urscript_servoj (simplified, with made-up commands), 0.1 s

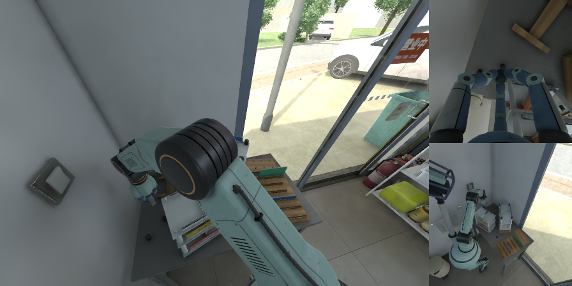R joints -38 37 84 -6 52 136, 445 350 149, 1 0 -100, -9 -100 0, 15, tips 0 -14 146, 14 8 146, -14 8 146. Torso joints 286. Base. Camera 52 184 747, 72 -24 -65, -31 -95 0
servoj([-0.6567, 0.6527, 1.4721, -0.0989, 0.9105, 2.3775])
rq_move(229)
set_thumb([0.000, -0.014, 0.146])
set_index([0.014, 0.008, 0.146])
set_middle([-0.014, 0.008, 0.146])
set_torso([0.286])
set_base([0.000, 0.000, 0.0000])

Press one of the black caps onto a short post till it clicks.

servoj([-0.6206, 0.5582, 1.5049, -0.0874, 0.9821, 2.2159])
rq_move(254)
set_thumb([0.000, -0.005, 0.141])
set_index([0.001, 0.001, 0.139])
set_middle([-0.002, 0.001, 0.139])
set_base([0.000, 0.000, 0.0001])
